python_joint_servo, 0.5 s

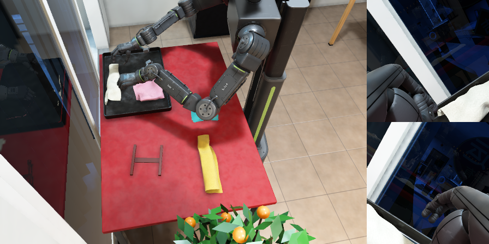R joints 52 28 -69 82 5 -36 72, 670 -55 97, 43 27 -86, 87 12 47, 43, tips 13 11 105, 20 66 105, 5 67 106, -8 34 56, -18 33 50. L joints 31 25 -38 97 0 -57 55, 632 128 108, 41 -15 -90, -91 -13 -39, 0, tips 17 -37 67, 15 -40 105, 5 -36 62, -8 -34 56, -19 -33 50. Torso joints 702. Base. Camera 371 1121 1161, -2 -59 -81, -100 2 1
right.servo_j([0.915, 0.483, -1.207, 1.427, 0.086, -0.628, 1.249])
right.gripper.move(0.043)
right.move_thumb(0.013, 0.011, 0.105)
right.move_index(0.020, 0.066, 0.105)
right.move_middle(0.005, 0.067, 0.106)
right.move_ring(-0.008, 0.034, 0.056)
right.move_little(-0.018, 0.033, 0.050)
left.servo_j([0.538, 0.428, -0.663, 1.699, 0.003, -1.002, 0.962])
left.gripper.move(0.000)
left.move_thumb(0.017, -0.037, 0.067)
left.move_index(0.015, -0.040, 0.105)
left.move_middle(0.005, -0.036, 0.062)
left.move_ring(-0.008, -0.034, 0.056)
left.move_little(-0.019, -0.033, 0.050)
torso.move(0.702)
base.move(0.000, 0.000, 0.000)

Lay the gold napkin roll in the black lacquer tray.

right.move_index(0.020, 0.067, 0.105)
right.move_middle(0.005, 0.067, 0.105)
right.move_little(-0.018, 0.033, 0.049)
left.servo_j([0.530, 0.437, -0.658, 1.725, 0.022, -1.025, 0.960])
left.move_thumb(0.017, -0.033, 0.083)
left.move_index(0.014, -0.055, 0.108)
left.move_middle(0.004, -0.039, 0.074)
left.move_ring(-0.009, -0.033, 0.056)
base.move(0.000, 0.000, 0.001)
